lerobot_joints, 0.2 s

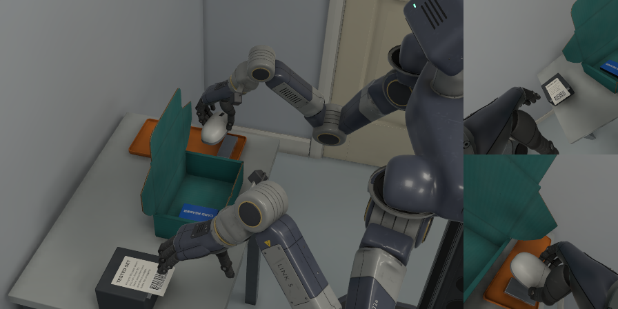R joints 26 43 -35 102 13 -102 19, 542 -210 109, -1 -4 -100, 100 -8 -1, 49, tips 15 13 125, 21 78 125, 4 76 125, -12 73 122, -28 72 109. L joints 77 72 -53 118 69 -99 26, 419 326 211, 0 0 -100, -100 0 0, 96, tips 15 12 123, 21 -106 124, 4 -106 125, -13 -107 122, -28 -104 102. Torso joints 458. Base. Camera 184 1006 1121, 19 -72 -66, -96 -26 1
{"right_j1.pos": 25.8, "right_j2.pos": 42.8, "right_j3.pos": -34.7, "right_j4.pos": 102.0, "right_j5.pos": 13.0, "right_j6.pos": -101.5, "right_j7.pos": 19.5, "right_grip.pos": 51, "right_thumb_x.pos": 15.1, "right_thumb_y.pos": 12.9, "right_thumb_z.pos": 124.6, "right_index_x.pos": 21.0, "right_index_y.pos": 77.5, "right_index_z.pos": 125.5, "right_middle_x.pos": 3.6, "right_middle_y.pos": 76.1, "right_middle_z.pos": 125.4, "right_ring_x.pos": -12.4, "right_ring_y.pos": 73.2, "right_ring_z.pos": 121.7, "right_little_x.pos": -27.9, "right_little_y.pos": 72.3, "right_little_z.pos": 109.4, "left_j1.pos": 76.8, "left_j2.pos": 71.7, "left_j3.pos": -52.8, "left_j4.pos": 118.1, "left_j5.pos": 69.2, "left_j6.pos": -98.5, "left_j7.pos": 26.0, "left_grip.pos": 100, "left_thumb_x.pos": 15.1, "left_thumb_y.pos": 12.0, "left_thumb_z.pos": 123.1, "left_index_x.pos": 21.1, "left_index_y.pos": -105.7, "left_index_z.pos": 124.2, "left_middle_x.pos": 4.0, "left_middle_y.pos": -106.2, "left_middle_z.pos": 125.3, "left_ring_x.pos": -12.5, "left_ring_y.pos": -106.9, "left_ring_z.pos": 121.6, "left_little_x.pos": -28.1, "left_little_y.pos": -104.4, "left_little_z.pos": 102.2, "t1.pos": 457.6, "forward.pos": 0.0, "left.pos": 0.0, "turn_left.pos": 0.0}

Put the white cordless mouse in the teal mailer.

{"right_j1.pos": 22.5, "right_j2.pos": 42.5, "right_j3.pos": -35.8, "right_j4.pos": 107.9, "right_j5.pos": 14.7, "right_j6.pos": -106.6, "right_j7.pos": 19.9, "right_grip.pos": 35, "right_thumb_x.pos": 15.5, "right_thumb_y.pos": 35.9, "right_thumb_z.pos": 121.3, "right_index_x.pos": 20.4, "right_index_y.pos": 64.2, "right_index_z.pos": 123.3, "right_middle_x.pos": 3.9, "right_middle_y.pos": 69.3, "right_middle_z.pos": 124.0, "right_ring_x.pos": -12.8, "right_ring_y.pos": 70.4, "right_ring_z.pos": 120.8, "right_little_x.pos": -27.9, "right_little_y.pos": 72.1, "right_little_z.pos": 109.4, "left_j1.pos": 76.8, "left_j2.pos": 71.7, "left_j3.pos": -52.9, "left_j4.pos": 118.1, "left_j5.pos": 69.2, "left_j6.pos": -98.5, "left_j7.pos": 26.0, "left_grip.pos": 100, "left_thumb_x.pos": 15.1, "left_thumb_y.pos": 12.0, "left_thumb_z.pos": 123.1, "left_index_x.pos": 21.1, "left_index_y.pos": -105.7, "left_index_z.pos": 124.2, "left_middle_x.pos": 4.0, "left_middle_y.pos": -106.2, "left_middle_z.pos": 125.3, "left_ring_x.pos": -12.5, "left_ring_y.pos": -106.9, "left_ring_z.pos": 121.6, "left_little_x.pos": -28.1, "left_little_y.pos": -104.4, "left_little_z.pos": 102.2, "t1.pos": 457.6, "forward.pos": 0.0, "left.pos": 0.0, "turn_left.pos": 0.0}
